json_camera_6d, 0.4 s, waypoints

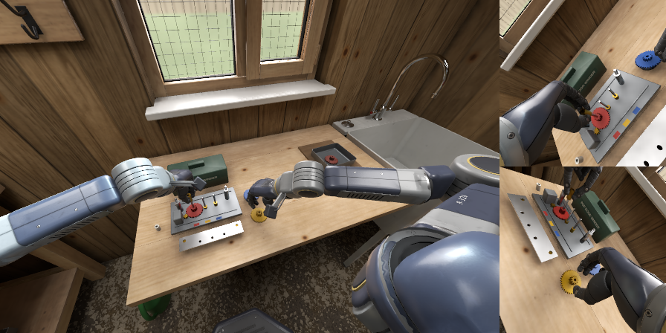R 35 137 579, 0 72 69, -76 -44 47, 30, tips 15 24 124, 24 69 126, 6 69 125, -10 40 66, -22 39 60. L -193 95 553, -2 71 70, -3 70 -71, 5, tips 15 -35 125, 24 -55 125, 7 -54 126, -10 -42 57, -22 -41 51. Base. Head -18 43. Camera 545, 0 -72 -69
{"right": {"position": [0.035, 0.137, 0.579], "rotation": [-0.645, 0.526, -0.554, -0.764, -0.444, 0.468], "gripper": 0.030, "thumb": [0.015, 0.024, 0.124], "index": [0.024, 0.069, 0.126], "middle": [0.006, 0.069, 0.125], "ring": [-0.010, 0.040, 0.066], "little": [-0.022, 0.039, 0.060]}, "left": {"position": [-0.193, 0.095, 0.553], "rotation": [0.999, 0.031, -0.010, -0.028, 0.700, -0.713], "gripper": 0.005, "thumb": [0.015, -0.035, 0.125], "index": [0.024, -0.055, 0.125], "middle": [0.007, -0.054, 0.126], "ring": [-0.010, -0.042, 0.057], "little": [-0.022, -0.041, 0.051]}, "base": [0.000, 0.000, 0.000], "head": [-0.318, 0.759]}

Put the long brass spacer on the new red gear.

{"right": {"position": [0.035, 0.137, 0.579], "rotation": [-0.645, 0.526, -0.554, -0.764, -0.444, 0.468], "gripper": 0.030, "thumb": [0.015, 0.024, 0.124], "index": [0.024, 0.069, 0.126], "middle": [0.006, 0.070, 0.125], "ring": [-0.010, 0.040, 0.065], "little": [-0.021, 0.039, 0.059]}, "left": {"position": [-0.193, 0.103, 0.560], "rotation": [1.000, 0.030, -0.011, -0.028, 0.700, -0.713], "gripper": 0.000, "thumb": [0.017, -0.041, 0.123], "index": [0.022, -0.050, 0.123], "middle": [0.006, -0.053, 0.125], "ring": [-0.011, -0.042, 0.057], "little": [-0.021, -0.041, 0.051]}, "base": [0.000, 0.000, 0.000], "head": [-0.318, 0.759]}
